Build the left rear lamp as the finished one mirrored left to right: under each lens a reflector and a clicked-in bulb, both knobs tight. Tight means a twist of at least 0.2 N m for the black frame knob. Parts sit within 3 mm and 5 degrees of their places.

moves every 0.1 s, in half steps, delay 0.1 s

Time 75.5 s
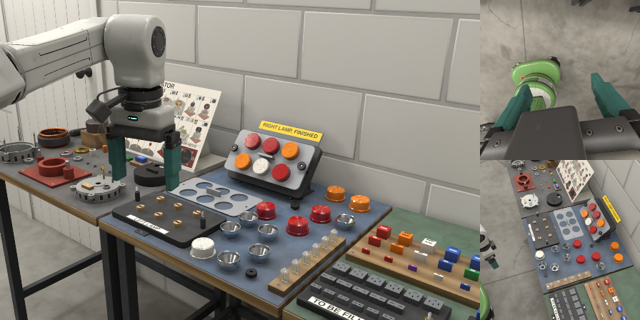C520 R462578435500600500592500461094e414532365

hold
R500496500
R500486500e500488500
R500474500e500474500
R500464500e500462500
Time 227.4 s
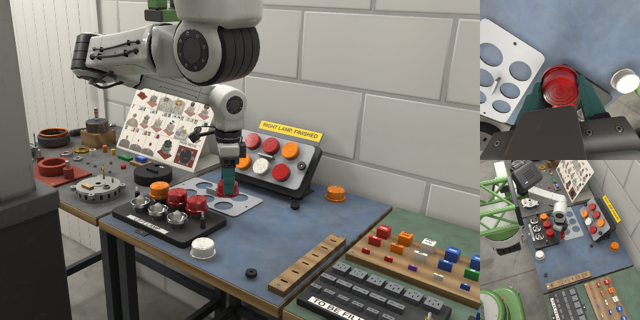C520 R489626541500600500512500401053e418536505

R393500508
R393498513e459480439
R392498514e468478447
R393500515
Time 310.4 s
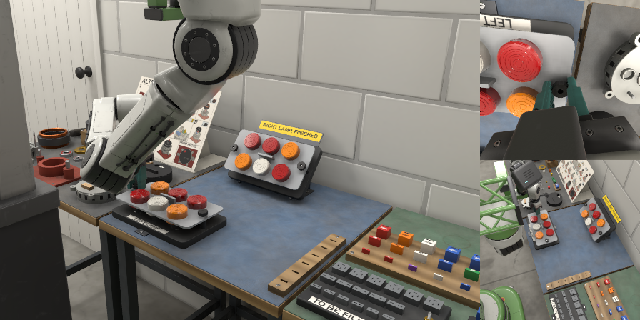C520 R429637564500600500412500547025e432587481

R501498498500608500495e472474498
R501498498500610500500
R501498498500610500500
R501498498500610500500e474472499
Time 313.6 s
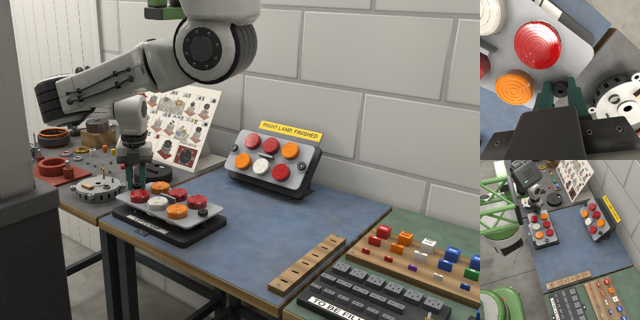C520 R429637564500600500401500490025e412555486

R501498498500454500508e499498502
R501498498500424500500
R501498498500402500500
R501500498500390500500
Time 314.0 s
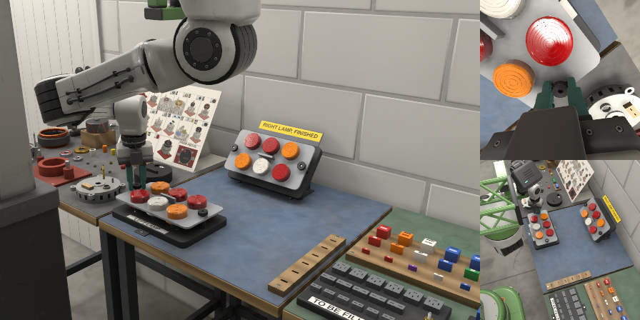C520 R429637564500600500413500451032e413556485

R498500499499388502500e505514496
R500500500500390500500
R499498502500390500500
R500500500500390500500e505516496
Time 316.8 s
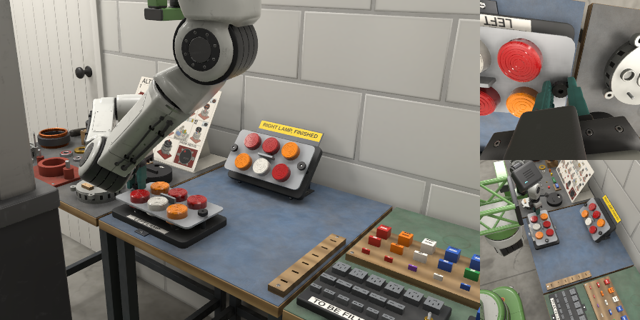C520 R429637564500600500411500546025e432587480

R503500499500608500495
R503500499499610502500
R503500499499610502500e473474501
R504500498500608500500
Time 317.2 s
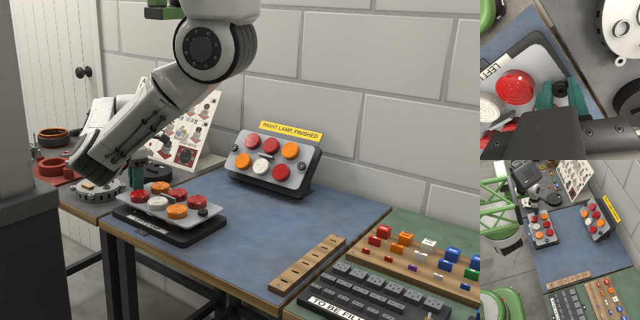C520 R428637564499600500469500595025e427581480

R504500498498608499500
R504500498498610499500e479472503
R502500497498610499500
R502500497498608499500
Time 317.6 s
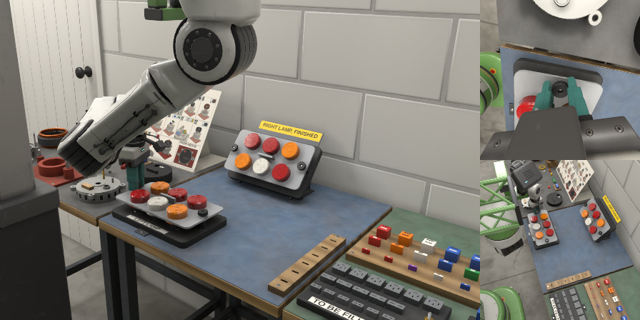C520 R428637564500600501546499589025e422576481

R503500495497608501500e481472504
R503500495499608502500
R503500495498610499500
R503500495497610501500e485474504
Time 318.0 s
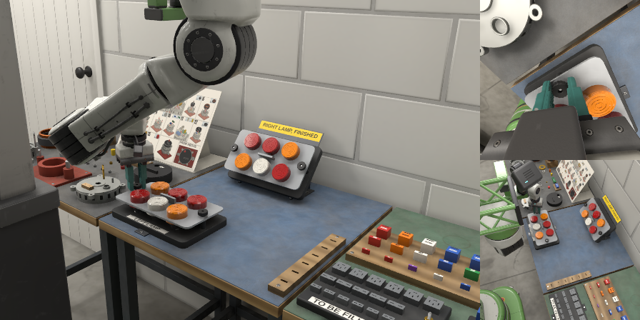C520 R429637564500600501595500531025e419571481

R501500496497608501500
R501500496498608499500
R502500497500608500500e487474506
R502500497500608500500
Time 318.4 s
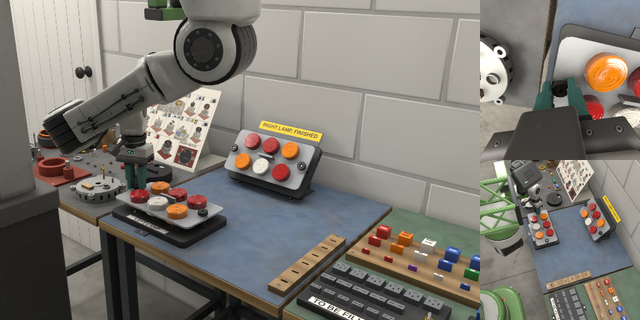C520 R429637564500600500589500455025e416566483

R502500497499608502500
R502500497499610502500
R502500497500610500500
R502500497500608500500e491476506
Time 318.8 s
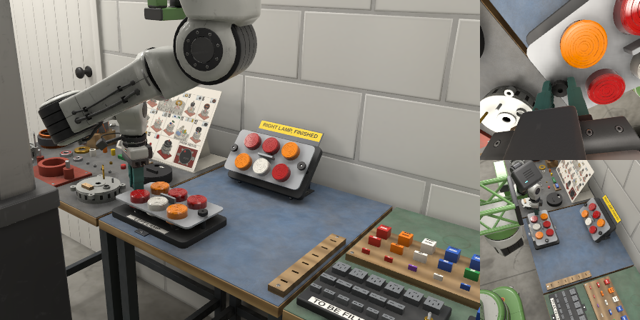C520 R429637564500600501530501405025e415562484

R502500497500608500500
R502500497499608502500
R502500497499608502500
R502500497498608499500
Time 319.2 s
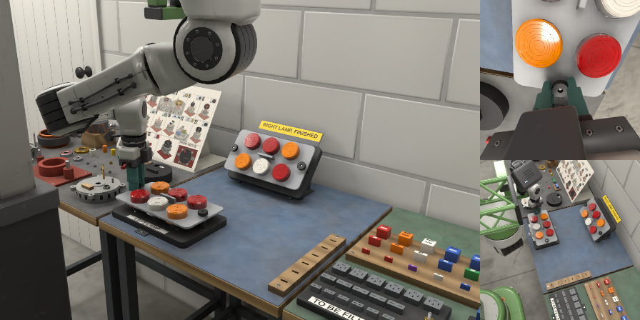C520 R429637564499600501454500411025e413558485

R502500497498608499500e493480507
R502500497498608499500
R502500497499602502500
R502500497500566500500
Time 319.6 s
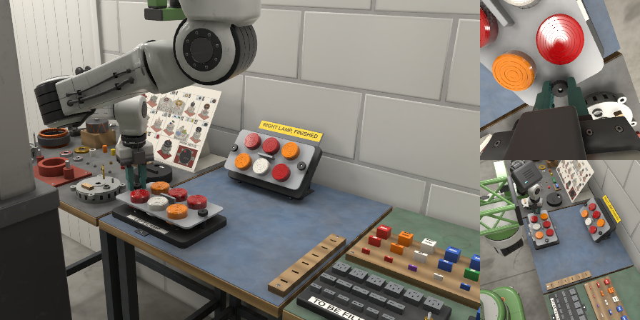C520 R429637564500600501405500469025e412555486

hold
hold
hold
R500500500500500500500
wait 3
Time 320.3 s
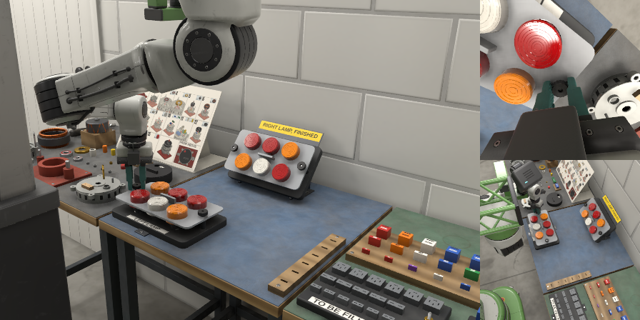C520 R429637564500600501401500488025e412555486

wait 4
R501500498498480499510
R502500497498456499507
R502500497498428499500
R502500497500404500500
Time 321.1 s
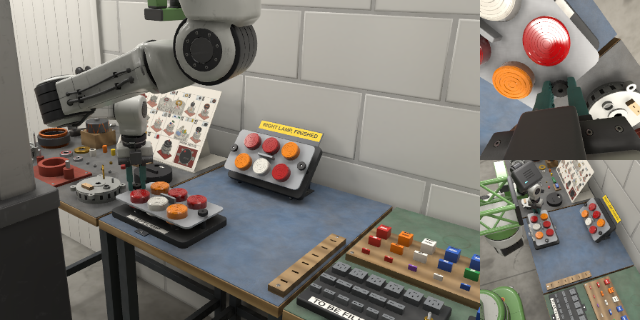C520 R429637564500600500409500459027e413556486

R499500497500392500500e503512495
R498500499500390500500
R500498500500390500500
R502498501500390500500
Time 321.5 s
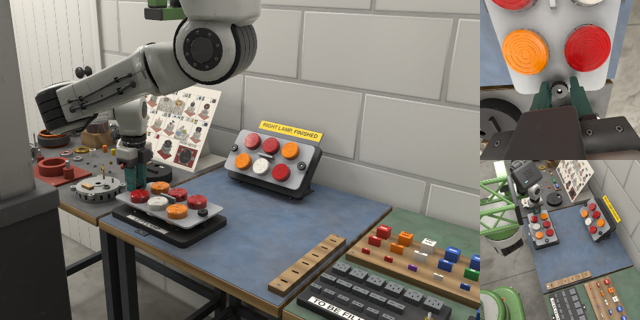C520 R429637564500600500467500406032e414560484

R500500500500390500500e507516497
R500500500500390500500
R500500500500390500500
R501500498500390500500
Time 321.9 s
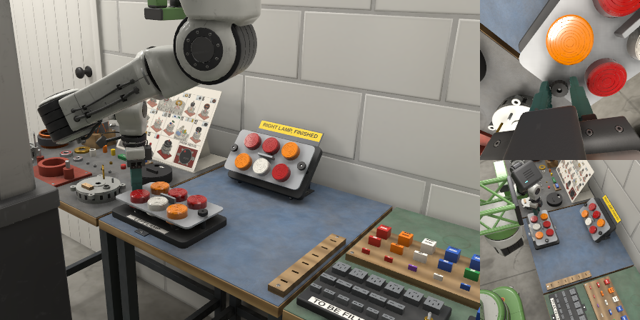C520 R429637564500600500546500411032e415564483

R500500500500390500500e508518496
R500498500500390500500
R500498500500392500500
R500500500500392500500e512522496
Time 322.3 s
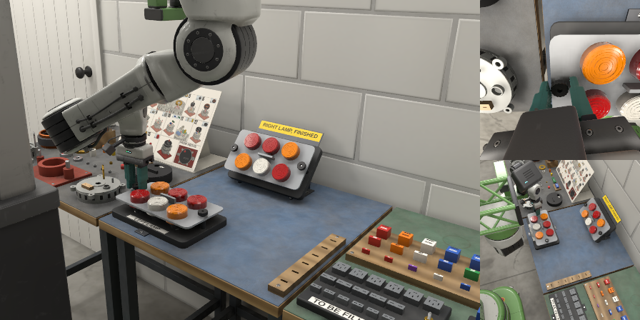C520 R429637564500600500596500472032e418569482

R500500500500390500500
R500500500500390500500
R501500498500390500500e514522497
R500500500500390500500
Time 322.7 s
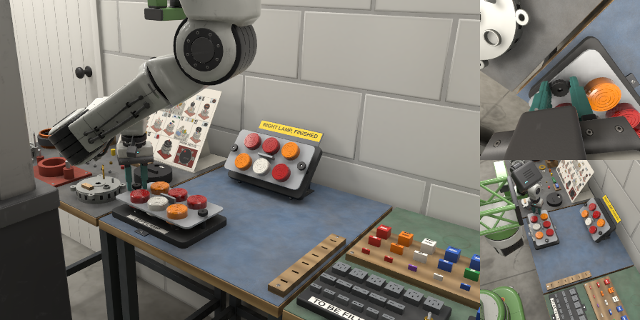C520 R429637563500600500586500551032e421574481

R500498500500390500500
R500500500500390500500e518524498
R500500500500390500500
R500500500500390500500
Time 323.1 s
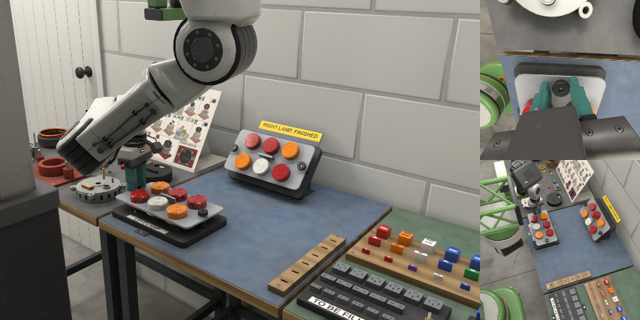C520 R429637564500600500522500597032e425579481

R501498498500392500500e520524499
R500498500500392500500
R500500500500390500500
R502500501500390500489e523522501
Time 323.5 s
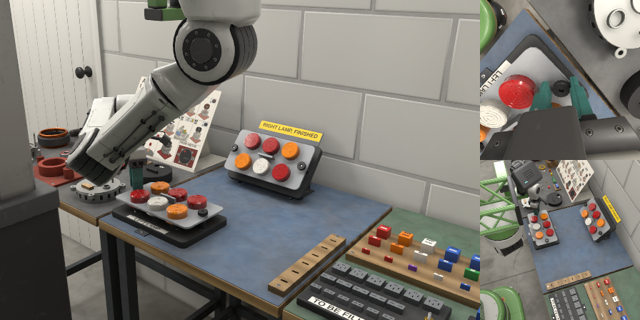C520 R429637564500600500445500583032e430585481

R500500500502390501500
R498498499500404500500
R501500498500480500500e503502499
R500500500499560502500
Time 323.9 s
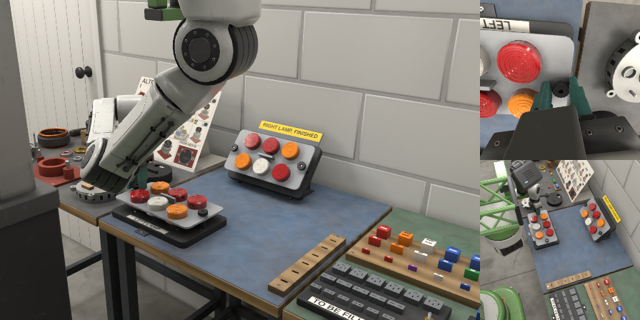C520 R429637564500600500409500542026e433588481

R501500498499598502500
R501500498500608500500e473476497
R501500498500608500495
R501500498500608500500
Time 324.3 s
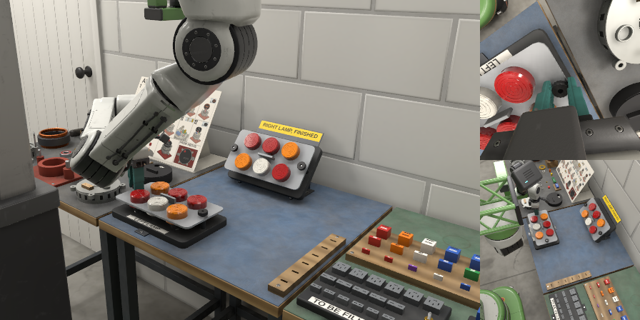C520 R428637564500600500462500593025e428583480

R503500499500608500500e476474501
R504500498500608500500
R502500497500608500500
R502500497498608499500e479474503
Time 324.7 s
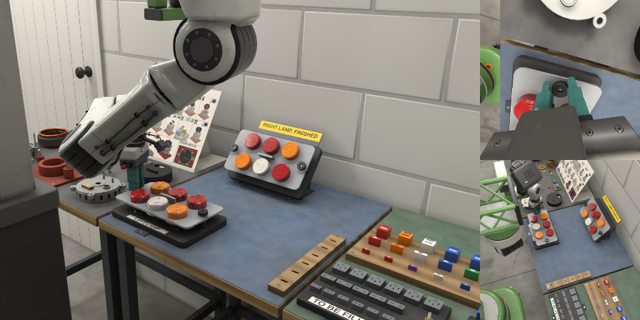C520 R428637564500600501529499596025e425579480

R502500497497608501500
R502500497499608502500
R502500497499608502500e483472503
R502500497497608501500
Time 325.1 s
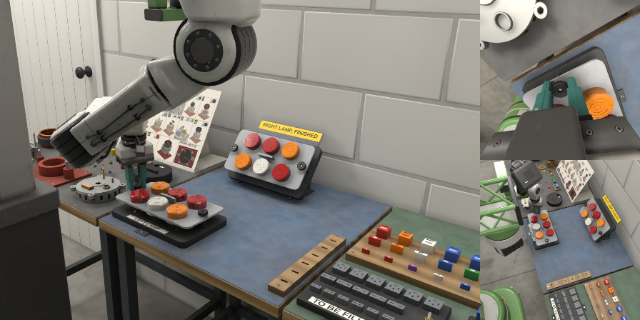C520 R429637564500600501593500538025e420573481

R501500496497608501500
R501500496497608501500
R501500496499606502500e485474504
R501500496500606500500
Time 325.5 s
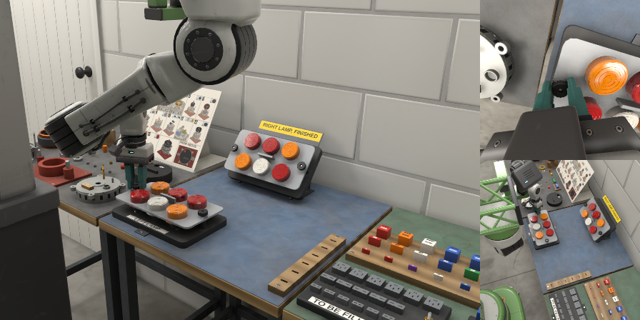C520 R429637564500600501592500461025e417568482

R501500496499608502500
R501500496499608502500
R501500496499608502500e488474507
R501500496499608502500
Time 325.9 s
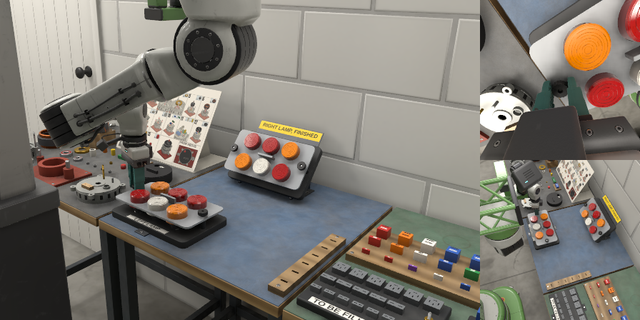C520 R429637564500600501538501407025e415563483

R499500497499608502500
R499500497498608499500
R499500497498608499500e493480507
R499500497499606502500
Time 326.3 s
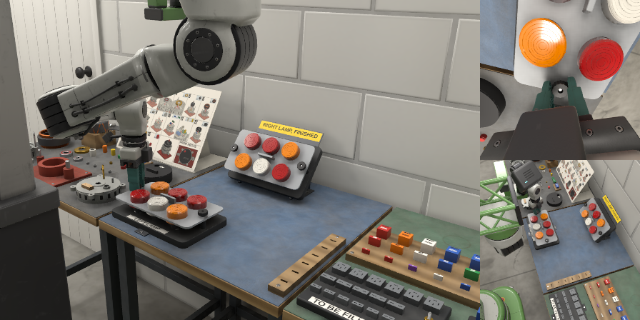C520 R429637564501600500460500408025e414559485

R499500497499606502500
R499500497500606500500
R499500497500606500500e494480506
R501500498500600500500
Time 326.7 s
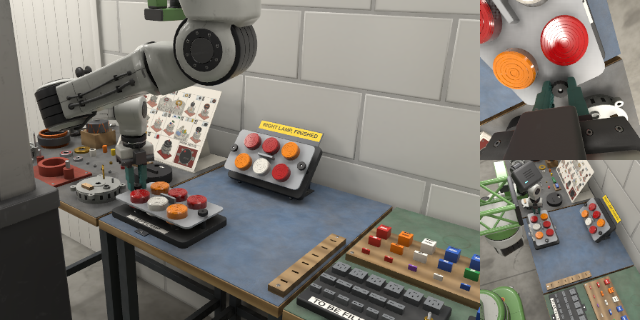C520 R429637564500600500407500463025e412556486

R501500498500564500500
hold
hold
hold
